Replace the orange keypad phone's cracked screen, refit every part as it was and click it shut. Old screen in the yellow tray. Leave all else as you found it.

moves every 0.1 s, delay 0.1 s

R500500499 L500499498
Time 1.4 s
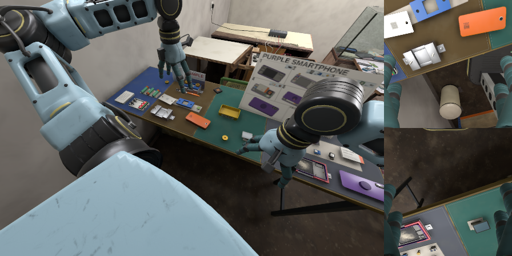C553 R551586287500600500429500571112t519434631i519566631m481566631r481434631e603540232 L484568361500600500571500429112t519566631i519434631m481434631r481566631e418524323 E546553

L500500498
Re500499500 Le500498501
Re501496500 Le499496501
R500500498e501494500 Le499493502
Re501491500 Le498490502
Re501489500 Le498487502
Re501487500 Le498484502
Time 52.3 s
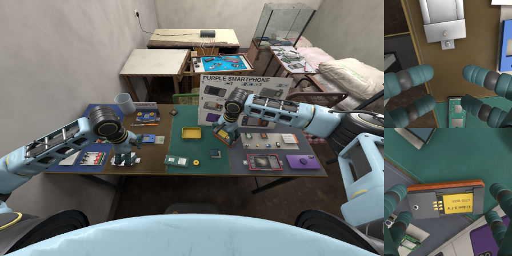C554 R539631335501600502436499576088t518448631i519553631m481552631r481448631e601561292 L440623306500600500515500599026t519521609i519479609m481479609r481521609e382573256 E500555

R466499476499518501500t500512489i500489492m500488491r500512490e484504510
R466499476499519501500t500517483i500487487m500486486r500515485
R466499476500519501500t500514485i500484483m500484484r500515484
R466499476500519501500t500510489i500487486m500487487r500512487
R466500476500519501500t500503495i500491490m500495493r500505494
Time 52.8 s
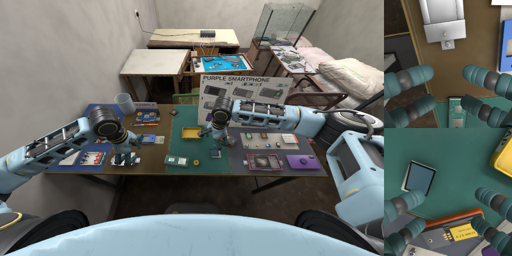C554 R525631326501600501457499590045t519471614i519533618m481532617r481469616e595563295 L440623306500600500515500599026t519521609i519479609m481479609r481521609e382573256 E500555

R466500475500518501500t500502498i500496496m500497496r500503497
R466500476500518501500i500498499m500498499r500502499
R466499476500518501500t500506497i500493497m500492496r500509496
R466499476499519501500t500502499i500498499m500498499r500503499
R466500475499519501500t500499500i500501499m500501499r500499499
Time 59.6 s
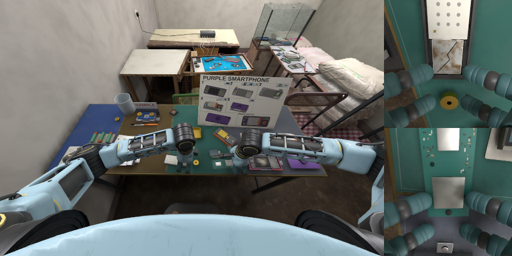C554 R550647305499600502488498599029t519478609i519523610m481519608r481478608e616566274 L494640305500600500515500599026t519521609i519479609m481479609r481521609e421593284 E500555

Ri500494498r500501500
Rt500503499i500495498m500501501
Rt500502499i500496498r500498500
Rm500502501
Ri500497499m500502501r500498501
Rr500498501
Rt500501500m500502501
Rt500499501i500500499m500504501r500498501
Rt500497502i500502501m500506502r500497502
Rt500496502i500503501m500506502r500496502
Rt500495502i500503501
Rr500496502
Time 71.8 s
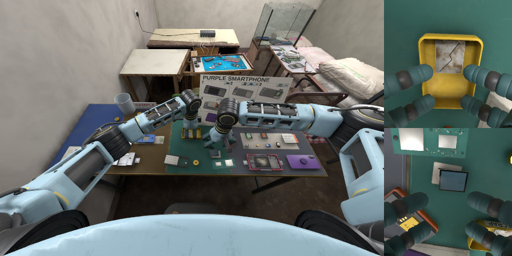C555 R528627319500600500402500481035t519474610i519526611m481526611r481474611e599558293 L498638343500600500495500600027t519522609i519479609m481479609r481521609e438583295 E500555

R496514502501504500500 L488479490500482500500
R495523504500507500500 L490485493500487500500
R494529505500509500500 L494491496
R495526504500508500500
R496517502
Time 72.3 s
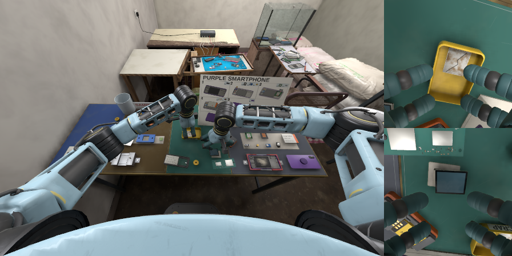C555 R527633320500600500401500487035t519474610i519526611m481526611r481474611e597561294 L494631340500600501475499597027t519522609i519479609m481479609r481521609e433583294 E500555

hold
R499502500501501500500
hold
hold
R500507499
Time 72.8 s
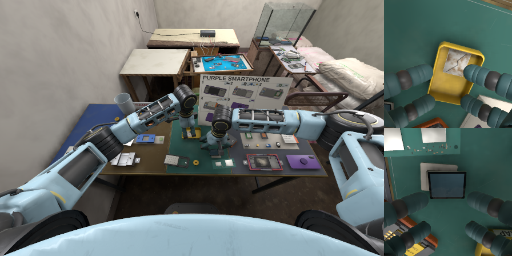C555 R526637321500600500400500491035t519474610i519526611m481526611r481474611e596563295 L494630340500600500474500597027t519522609i519479609m481479609r481521609e433583294 E500555

R500515499
R500519499
R500517499
R500512499
hold
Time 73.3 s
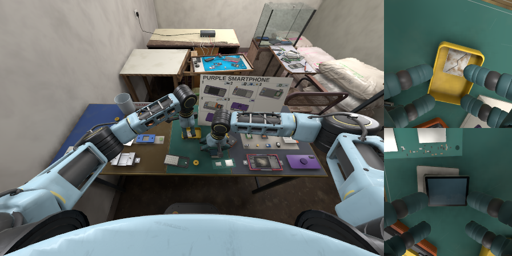C555 R526642321500600500400500491035t519474610i519526611m481526611r481474611e595565294 L494630340500600500474500597027t519522609i519479609m481479609r481521609e433583294 E500555

hold
hold
Ri500501500m500496498r500503498
hold
Rr500504499
Rt500501500i500499500m500500499r500501500
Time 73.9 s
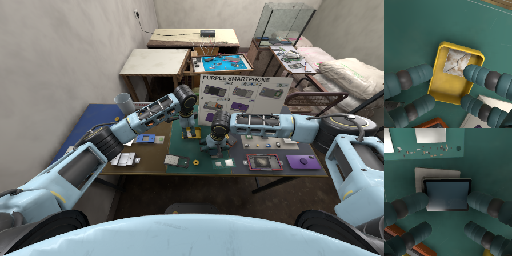C555 R526644321500600500400500491035t519474610i519526610m481524609r481475610e595566294 L494631340500600500474500597027t519522609i519479609m481479609r481521609e433583294 E500555

Rt500503499i500495498m500498499r500503499
hold
Rt500504498i500495498m500497499r500503498
Rt500504498i500495497m500497498r500503498
Rt500504498i500495497m500496498r500504498
Rt500505498i500494497m500496498r500504498
Ri500493497m500496499
Rt500506498r500503499
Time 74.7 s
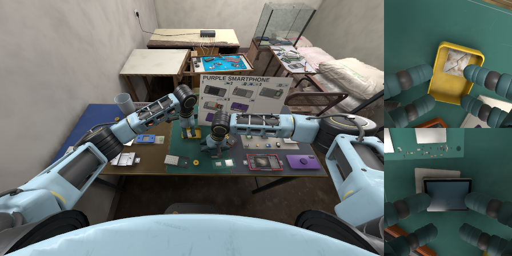C555 R526644321500600500400500491030t519477609i519523609m481518606r481482607e595566294 L494630340500600500474500597027t519522609i519479609m481479609r481521609e433583294 E500555

hold
Rt500505498r500500501 L500495498500497498500t500501500i500499500m500499500r500501500
Rt500504498i500494497m500501501r500499501 L499489496500492495500
Rt500503499i500496498m500503502r500497502 L499485493499483491500
Rm500504502r500497501 L499485491498475486500r500501500
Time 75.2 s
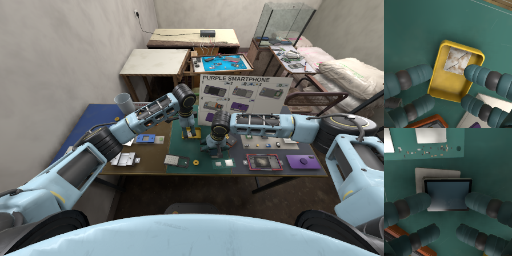C555 R526644321500600500400500491030t519477609i519524609m481516606r481484607e594566294 L494629339502600500470500595028t519522609i519478609m481478609r481522609e432583294 E500555

R499498499t500502499i500497499r500497501 L498487488495468483500
R499493499 L498489488494465481500
R499484499t500503499i500496498 L498490487492464480500
R500471499i500495497m500498499r500501499 L498491487490464480500
R498460499500501503500t500504498i500494497r500502499 L499491486488464480500
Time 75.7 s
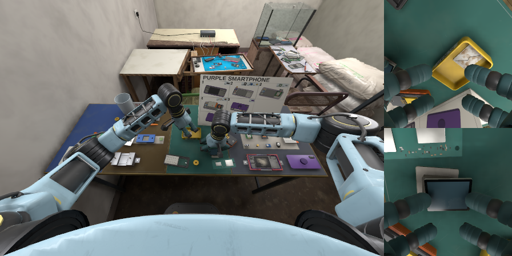C555 R526641321500600500400500491030t519477609i519524609m481519608r481481608e595565294 L494624335526597500435517574029t519523609i519478609m481478609r481523609e424589288 E500555

R495452499500501509500e515480495 L499491487486465479500
R492454498500501515500 L499492487484466479500
R489464498499501520500i500494498 L499492487482467479500
R488475497499501523500t500503499i500495498 L499492487480468480500
R487482497499501525500m500501501r500499501 L499492486478469480500
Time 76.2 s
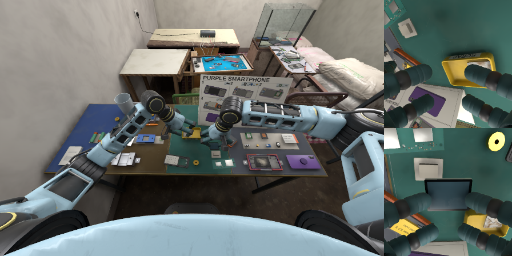C555 R524625321484599500402484493030t519477609i519524609m481518607r481482607e601559292 L495621330552585500419549531029t519523609i519478609m481478609r481523609e418597277 E500555

R487485497500501526500 L499492487476470480500
R486486497500501526500i500496498 L499492487475471480500
R486487497500501526500m500501500 L499492487473473480500
R486487498500501526500t500502499m500501500r500499500 L499492487472475479500
R486487498499501526500i500497499r500498501 L499492487471476479500
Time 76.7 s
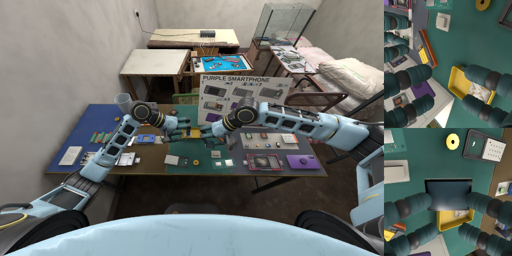C554 R517619320452587500413452494030t519477609i519524609m481519608r481482608e610562284 L495617326573568500433572479029t519523609i519478609m481478609r481523609e416604265 E500555

R486487497499501526500m500501501 L499492487470478479500
R486487497499501526500m500501500r500499500 L499492486468480480500e509514470
R486487497499501526500i500496498 L500492487467481480500
R486488497499501526500t500503499i500495498m500499500r500501500 L500492486466483480500
R486488498500501526500r500502500 L500493487465485480500
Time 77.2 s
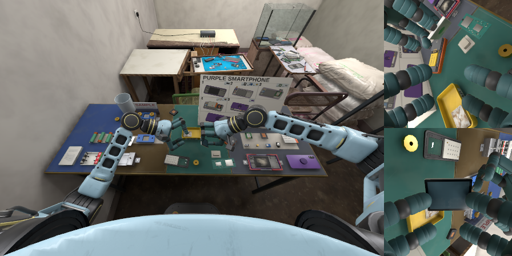C554 R511614319424565499435424496030t519477609i519524609m481520608r481480608e614566277 L495613321589545500467567433029t519523609i519478609m481478609r481523609e418609253 E500555

R486488498500501526500i500494497m500498499r500502499 L500493487465487479500
R485487497500501526500i500495498 L500493487464489479500
R485487498499501526500i500496498m500501500r500499500e495525489 L500492487464492480500
R485487498499501526500t500502499e492528489 L500492487463494480500
R485488497499500526500i500497498e489531489 L500493488466496482500
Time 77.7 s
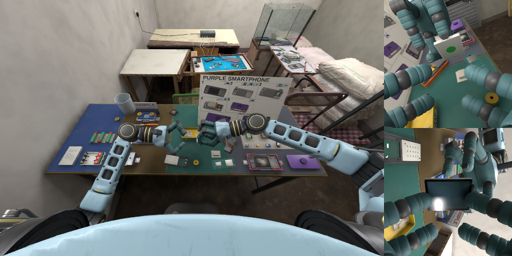C554 R505608318407536499464407498030t519477609i519524609m481518607r481481607e614573271 L495610316598518501495532405029t519523609i519478609m481478609r481523609e423613243 E500555

R484488497499500526500i500497499r500499501e485536488 L500494489472497484500
R486490497499500524500e483536487 L500496492480498489500
R488491498499501520500i500496498e483533487 L500498495489499493500
R492493498500501514500e486525489 L500499498495500497500
R495496499500501508500e491515493
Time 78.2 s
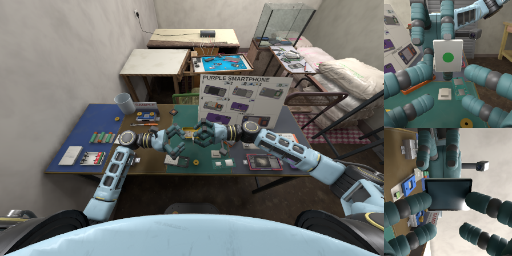C554 R499603318400505498495400500030t519477609i519524609m481519608r481480608e609586267 L496607313600501501501501400029t519523609i519478609m481478609r481523609e426614237 E500555

L500499499
hold
hold
hold
L508499499
L516498499500499499500
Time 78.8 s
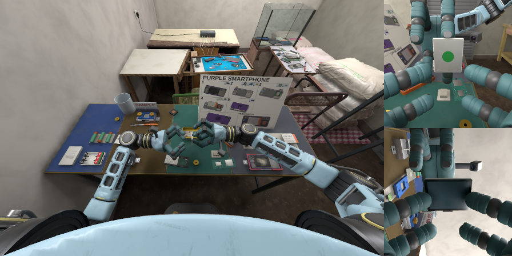C554 R499603318400500499500400500030t519477609i519524609m481519608r481480608e607590265 L496607313600500501501500400029t519523609i519478609m481478609r481523609e426614237 E500555

L521498499
L519499499
L513499499
hold
hold
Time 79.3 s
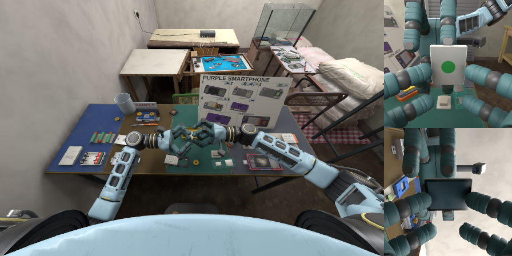C554 R499603318400500499500400500030t519477609i519524609m481519608r481480608e607590265 L502607313600499502502500400029t519523609i519478609m481478609r481523609e429615238 E500555

hold
hold
Lt500495500i500505500m500505500r500495500
hold
Lt500497500r500495500
Rt500503499r500501499 Lt500500499i500502498m500501499r500499499
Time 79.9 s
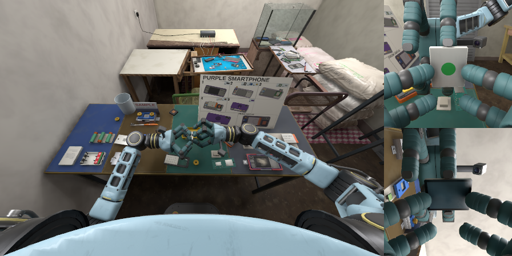C554 R499603318400500499500400500030t519477609i519524609m481519608r481480608e607590265 L503607313600499502502500400023t519520610i519480610m481481609r481519609e430615238 E500555

Rm500499500 Lt500498498i500504497m500502498r500498498
Lt500498498
Lt500495498i500506498m500505498r500495498
Li500507497m500505498r500495498
hold
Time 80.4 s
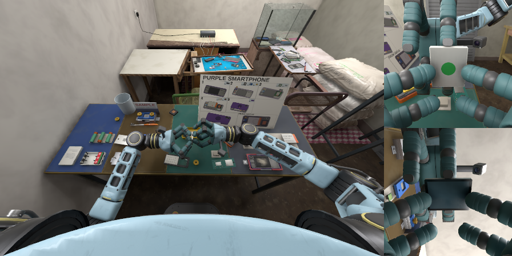C554 R499603318400500499500400500030t519477609i519524609m481519608r481481608e607590265 L503607313600499502502500400023t519519609i519481609m481485607r481515607e430615238 E500555

Lt500495498i500508496
Rm500501501
Rr500499501
Rt500502499i500497499m500501500 L499500499
Rt500501500i500499500m500500499r500499500 L492500499502500501500
Rt500499500i500501500m500501499 L485501499505500503500
R500499499t500497500i500502501m500503499r500497499e497505497 L483503498514501507500
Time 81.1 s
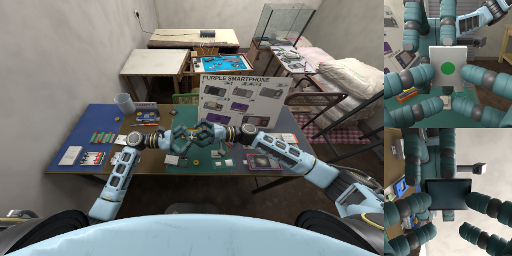C554 R499603318400500499500400500030t519477609i519523609m481519608r481480608e607590265 L501607313600500502502501400022t519519609i519481609m481488606r481512606e429615238 E500555

R502499499t500496502i500503502m500506503r500495502e497506494 L487504497522502511500
R512499499t500497501i500502501m500506503r500495502e501505489 L492506497531503514500i500507496m500499500r500501500
R523501498499500499500e507500486 L496506496535505517500t500496498r500501501
R528504497494500494500r500497501e515489488 L498508496538507518500
R527507495488501487500r500498501e521478494 L498508496538509519500
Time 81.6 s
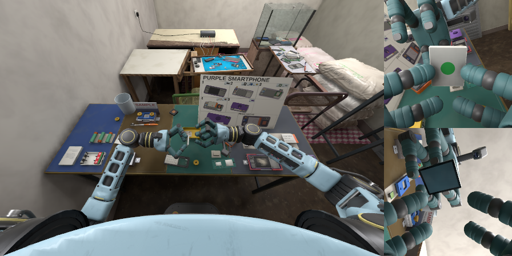C554 R503603318400500499499400501036t519474611i519526610m481525610r481475609e608591262 L497610312599516501495534406022t519519609i519481609m481487606r481513606e424613238 E500555

R525510493482502480500 L498508496538511519500
R524512493478503476500 L498508496538512519500
R525513492477505475500 L498508496537514519500
R526513492476507474500 L498507496536516519500
R526514491477509473500 L498507496535519519500
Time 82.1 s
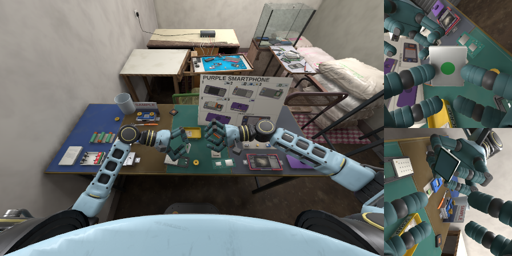C554 R513608315404527499473407526036t519474610i519526610m481526610r481474610e616579261 L497614311591541501469571437022t519519609i519481609m481487606r481513607e418611242 E500555

R526514492477511473500 L499508496534520519500
R525514492478512473500 L499508496533522519500e490492519
R525513492479513473500 L499508496532523519500e492492520
R524513492480515473500 L498508496530525519500
R525514492481517473500 L498508496529527519500
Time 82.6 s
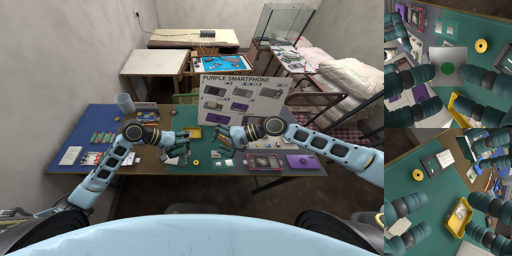C554 R523614313420560499450434556036t519474610i519526610m481526610r481474610e622567261 L496618309577563501437577486022t519519609i519481609m481487606r481513607e413608248 E500555

R524514492482518473500 L498508496527529519500
R525515492484520473500 L499508496526530519500
R525514492485521473500 L499509496524531519500
R524515492487522473500 L499509496523532519500
R524514492489523473500 L499509495521533518500
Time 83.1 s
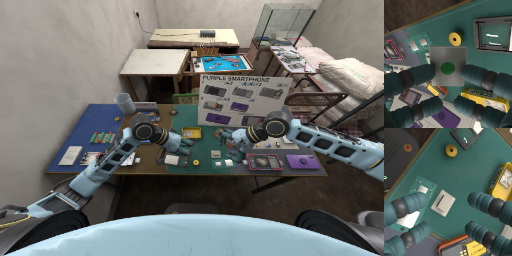C554 R534621310447585500450469580036t519474610i519526610m481526610r481474610e622563262 L495622308558581500425554539022t519519609i519481609m481487606r481513607e410604258 E500555

R524515492490523473500 L499508496520534518500
R524515492492524473500 L499508496517535518500
R523516492493524473500 L499508496516536519500
R522524492495524474500 L499509496514537519500
R520532493497522476500e487513517 L499509496512538519500e516490527
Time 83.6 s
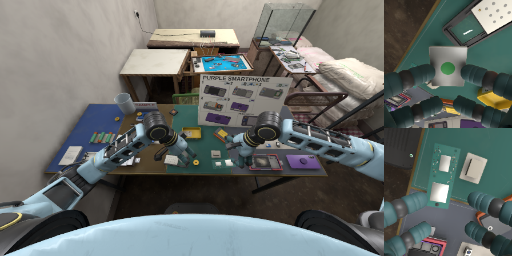C554 R544627307480598500471494596036t519474610i519526610m481526610r481474610e620565266 L495626307536593500445521580022t519519609i519481609m481487606r481513607e412600270 E500555

R515537494498516482500 L499509496510539519500
R509534496500510489500 L500510496508539519500
R504524497 L500514496506539519500
L500519496504537518500e517486523
R500505498500500499500 L499525496502529514500e511486519
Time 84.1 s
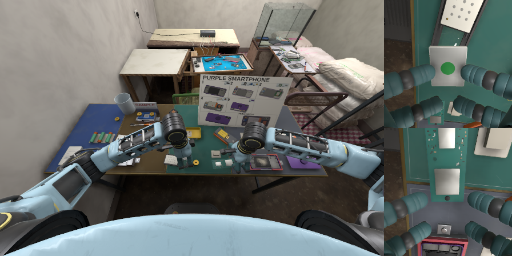C554 R550640305500600500489500599036t519474610i519526610m481526610r481474610e616570271 L494630305510599500491501600022t519519609i519481609m481487606r481513607e418595280 E500555

R499501499 L499529497501520510500e506490512
L499523498
hold
hold
hold
